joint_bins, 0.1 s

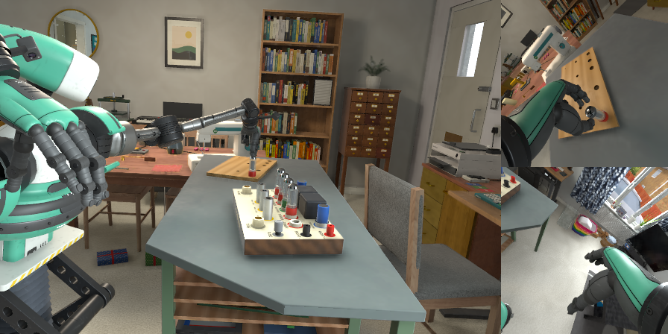R joints 136 92 -72 128 -79 103 -142, 343 -328 285, 1 0 -100, 100 0 1, 96, tips 15 -12 123, 21 106 124, 4 106 125, -13 107 122, -28 104 102. L joints 89 72 -52 46 35 -89 60, 442 780 115, 0 -1 -100, 8 -100 1, 35, tips 15 -22 125, 24 -72 126, 6 -72 125, -10 -40 66, -21 -39 59. Torso joints 199. Base. Camera 643 -729 433, -13 96 -24, 99 15 5

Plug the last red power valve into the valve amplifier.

128 128 128 128 128 128 128 255 128 128 128 128 128 128 128 128 128 128 128 128 128 128 128 124 129 128 130 130 130 130 71 128 126 128 128 130 128 128 130 128 128 128 128 128 128 128 128 128 128 128
